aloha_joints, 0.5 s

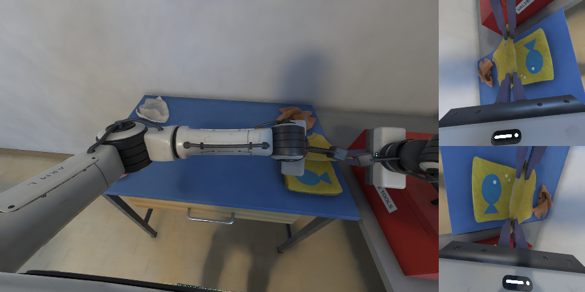R joints 104 78 -118 126 -130 55 -27, 497 -338 906, 60 -1 -80, 80 0 60, 7. L joints 70 -3 -85 87 35 -66 -4, 506 -212 906, 54 -46 -71, -80 0 -60, 8. Torso joints 351. Base. Head 6 49. Camera 148 8 1317, 66 7 -75, 10 -99 0
[1.229, -0.053, -1.486, 1.520, 0.612, -1.148, -0.076, 0.06, 1.811, 1.356, -2.064, 2.197, -2.270, 0.959, -0.474, 0.06, 0.351, 0.000, 0.000, 0.000, 0.101, 0.849]

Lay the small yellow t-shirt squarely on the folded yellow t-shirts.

[1.184, -0.045, -1.516, 1.568, 0.559, -1.163, -0.026, 0.04, 1.758, 1.395, -2.085, 2.244, -2.350, 0.942, -0.428, 0.04, 0.351, 0.000, 0.000, 0.000, 0.099, 0.850]
